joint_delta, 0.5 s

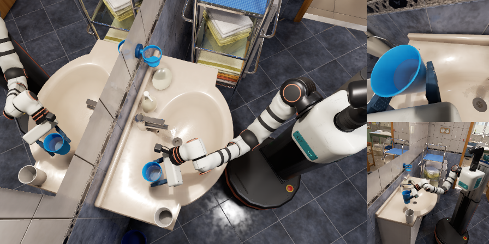R joints 35 -9 86 -23 -68 -163, 639 -222 979, 79 -22 -57, -29 -96 -3, 67. Torso joints 753. Camera 621 2 1984, -17 -30 -94, -88 48 0

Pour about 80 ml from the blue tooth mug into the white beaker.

R553437526619321451490
